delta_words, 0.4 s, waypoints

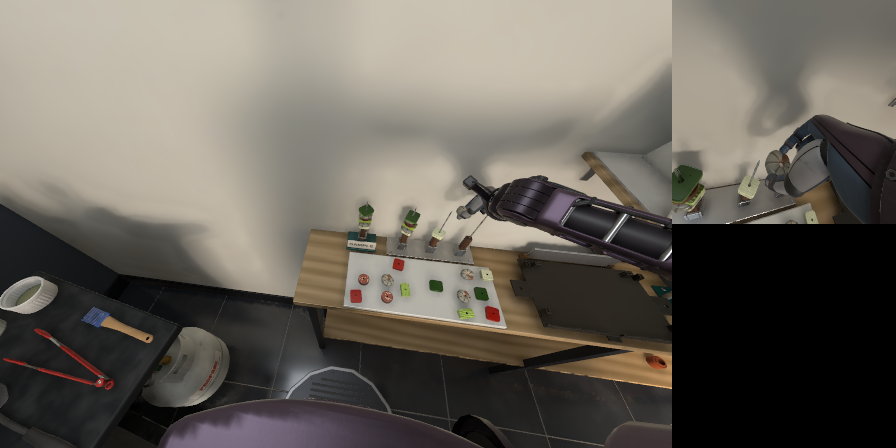R 319 423 373, -23 94 25, 68 -2 73, 19, tips 13 17 105, 13 60 105, 6 38 53, -9 36 48, -19 35 43. Base. Head 8 52. Camera 646, 0 79 62, 100 0 0

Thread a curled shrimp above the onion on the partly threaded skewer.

R left 20 down 6 away 19 close 15t500509499i501493499m500500500r500500500l500500500 B500500500
